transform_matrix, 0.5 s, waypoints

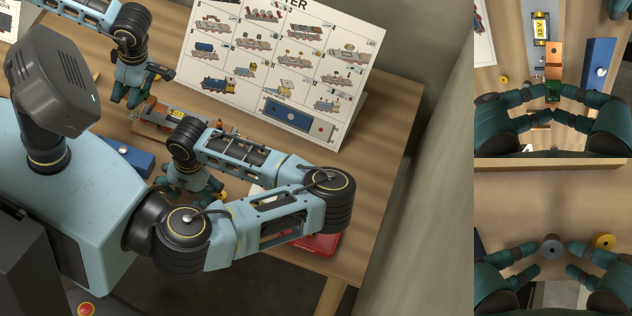R 313 -93 -2, 1 -1 -100, 17 -99 1, 36, tips 19 -26 110, 19 26 111, -19 25 110, -19 -26 110. L 405 102 111, 0 1 -100, -99 -15 0, 12, tips 19 14 109, 19 -14 109, -19 -7 106, -19 7 105. Base. Camera -388 -540 1459, 48 24 -84, 52 -85 6
right matrix: 0.986 0.165 0.006 0.313 0.165 -0.986 -0.006 -0.093 0.005 0.007 -1.000 -0.002; gripper: 0.036; thumb: 0.019 -0.026 0.110; index: 0.019 0.026 0.111; middle: -0.019 0.025 0.110; ring: -0.019 -0.026 0.110
left matrix: 0.154 -0.988 -0.004 0.405 -0.988 -0.154 0.014 0.102 -0.014 0.002 -1.000 0.111; gripper: 0.012; thumb: 0.019 0.014 0.109; index: 0.019 -0.014 0.109; middle: -0.019 -0.007 0.106; ring: -0.019 0.007 0.105
base: 0.000 0.000 0.000

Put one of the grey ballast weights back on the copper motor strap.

right matrix: 0.986 0.165 0.006 0.313 0.165 -0.986 -0.004 -0.094 0.005 0.005 -1.000 -0.002; thumb: 0.019 -0.027 0.110; ring: -0.019 -0.025 0.110
left matrix: 0.161 -0.987 -0.001 0.436 -0.987 -0.161 0.001 0.031 -0.001 0.001 -1.000 0.108; gripper: 0.000; thumb: 0.019 0.008 0.106; index: 0.019 -0.006 0.103; middle: -0.019 -0.007 0.105
